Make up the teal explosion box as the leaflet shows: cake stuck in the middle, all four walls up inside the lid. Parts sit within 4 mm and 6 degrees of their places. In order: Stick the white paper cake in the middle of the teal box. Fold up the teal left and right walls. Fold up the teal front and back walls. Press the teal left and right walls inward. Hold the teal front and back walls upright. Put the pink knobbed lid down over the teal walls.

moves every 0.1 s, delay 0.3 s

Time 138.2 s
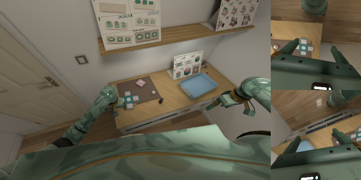C555 R622629308500600500401500486110e629570237 L467649313501600500401501485110e426608254

hold
B500498504
B501493513
B501486525
B502480538
B503474549
B504468559
B505464567
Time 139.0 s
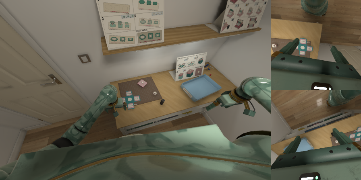C555 R622629308500600500401500486110e629570235 L468649313501600500401501485110e426608255

B506461573
B507458578
B507457579
B506457578
R500500500 B505460574
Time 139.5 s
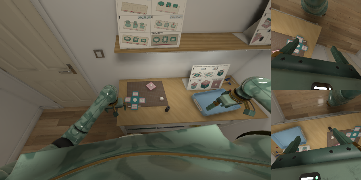C555 R622629308500600500401500486110e629570237 L467649313501600500401501485110e426608254

B505463568
B505466562
B504472552
B503478542
B502484530
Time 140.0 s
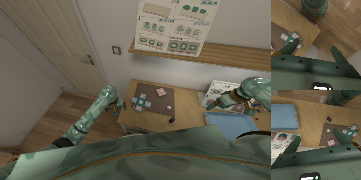C555 R622629308500600500401500486110e627570234 L467649313501600500401501485110e424608256

B501491516
hold
hold
hold
hold
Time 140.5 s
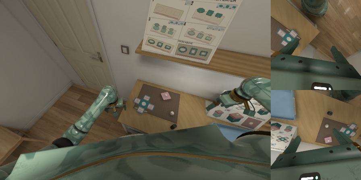C555 R622629308500600500401500486110e628570236 L467649313501600500401501485110e425608254

hold
hold
hold
hold
R500501500 L500501500
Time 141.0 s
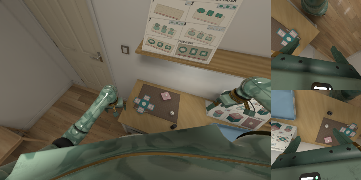C555 R622629308500600500401500486110e629570236 L467649313501600500401501485110e425608254

R500505500e504497501 L500505500e500505500
R500510500e507497502 L500510500e499511500
R499515500e507503502 L500515500e499517501
R499520500e505509502 L500520500e499520501
R499525500e504513502 L499525500e499521500
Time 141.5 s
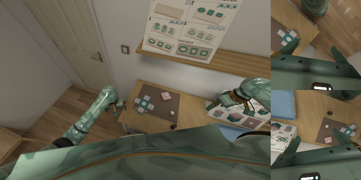C555 R622629308500600500401500486110e629568237 L467649313501600500401501485110e426607254

R500526500e503515502 L499526500e498521499
R500523500e502515501 L500523499e499521500
R500521499e502516501 L500521499e499521500
R500521499e502517501 L500521500e499521500
R500521500e501518501 L500522500e499521501
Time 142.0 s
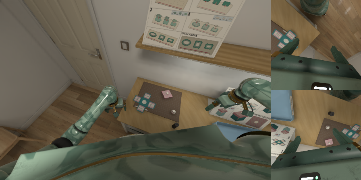C555 R622631308500600500401500486110e632562238 L467651313501600500401501485110e425607254

R500521500e501518501 L500522500e499521500
R500520500e501518501 L499521500e499521500
R500519500e501518501 L499519500e499521501
R499520500e501518501 L500519499e499521501
R499521500e501518501 L500521499e499521501
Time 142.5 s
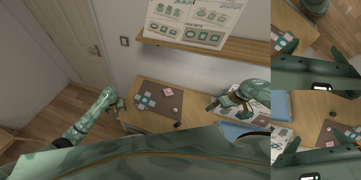C555 R622631307500600500401500486110e633560238 L468651312501600500401501485110e425607254

R500521500e501519501 L500522500e499522501
R500522500e500520501 L500522500e499522501
R499521499e500520501 L500521500e499522501
R500520499e500519500 L500520500e499521501
R500520500e500519501 L499520500e499521501
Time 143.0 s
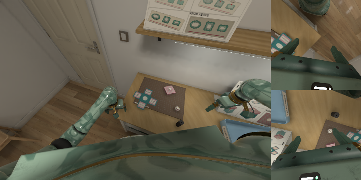C555 R622631307500600500401500486110e633558237 L468651311501600500401501485110e424607253

R500521500e500519501 L499520500e499521501
R500519500e500518501 L500519500e498521502
R499516500e500518500 L500516500e498521503
R499510500e500514500 L500510500e498517503
R500505500 L500504500e498508502
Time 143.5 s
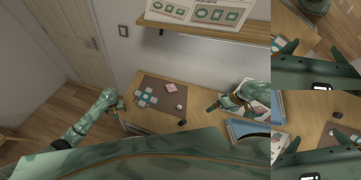C555 R623631305500600500401500486110e633557236 L468651310501600500401501485110e424607253

hold
R500500499
hold
hold
hold
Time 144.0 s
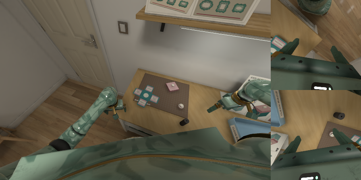C555 R623629305500600500401500486110e634557236 L468649309501600500401501485110e423608253

Le488494509
L501500500e474485520
Le468478527
Le470475528
Le473473528
Le477471528
